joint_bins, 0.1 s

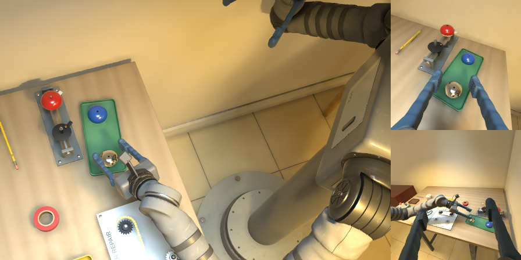R joints 44 13 -1 143 -144 120 -31, 399 -41 445, 37 90 -25, 93 -38 0, 124. L joints 9 42 -13 114 -146 62 -23, 584 243 84, 69 -44 -57, -53 -84 0, 59. Camera 395 689 1369, 1 -43 -91, -91 -38 17

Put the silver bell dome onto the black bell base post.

128 128 128 128 128 128 128 255 127 126 127 123 129 123 125 122
